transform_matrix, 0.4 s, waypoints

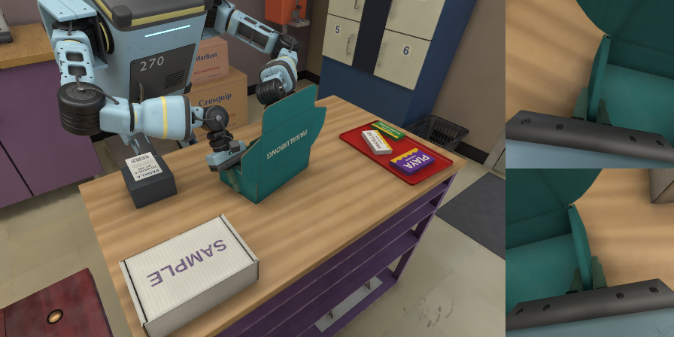R 603 -118 24, 47 -1 -88, -2 -100 0, 9. L 603 117 24, 47 0 -88, -1 -100 0, 9. Base. Camera 1092 -568 624, -54 56 -63, 72 69 0
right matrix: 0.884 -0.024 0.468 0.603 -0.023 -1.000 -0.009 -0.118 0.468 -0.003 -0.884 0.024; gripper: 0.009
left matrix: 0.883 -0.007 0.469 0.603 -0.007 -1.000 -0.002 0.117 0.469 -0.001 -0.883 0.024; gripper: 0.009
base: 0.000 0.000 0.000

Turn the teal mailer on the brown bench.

right matrix: 0.880 -0.029 0.473 0.602 -0.029 -1.000 -0.009 -0.116 0.473 -0.006 -0.881 0.022; gripper: 0.007
left matrix: 0.881 -0.008 0.473 0.603 -0.007 -1.000 -0.003 0.117 0.473 0.000 -0.881 0.022; gripper: 0.007
base: -0.006 0.032 -0.054
